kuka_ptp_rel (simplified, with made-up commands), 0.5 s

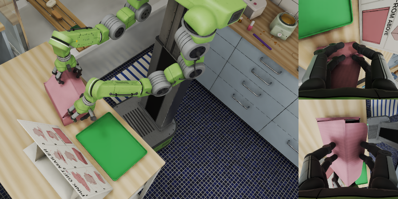R joints -10 -14 83 46 110 160 -56, 484 -124 1012, -4 0 -100, -100 7 4, 61, tips 18 -39 147, 18 38 147, -18 38 147, -18 -39 147. L joints -16 -17 57 69 150 107 -23, 536 48 929, 33 -17 -93, 94 -6 35, 19, tips 18 18 146, 18 -17 146, -18 -15 145, -18 18 146. Torso joints 772. Base. Camera 778 657 2157, -41 -35 -84, -80 58 15

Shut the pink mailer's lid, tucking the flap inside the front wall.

R: PTP_REL {A1 -1.59, A2 -7.77, A3 -1.60, A4 12.91, A5 7.97, A6 -11.84, A7 10.88}
R: GRIP(49.2)
R: SET_thumb({thumb_x 0.0, thumb_y 12.9, thumb_z 0.0})
R: SET_index({index_x 0.0, index_y 0.4, index_z -1.2})
R: SET_middle({middle_x 0.0, middle_y 1.3, middle_z 0.0})
R: SET_ring({ring_x 0.0, ring_y 12.9, ring_z 0.0})
L: PTP_REL {A1 -0.07, A2 -0.65, A3 1.64, A4 -1.04, A5 0.02, A6 -0.10, A7 0.11}
L: GRIP(18.4)
L: SET_middle({middle_x 0.0, middle_y -3.5, middle_z 1.5})
SET_torso({t1 -2.4})
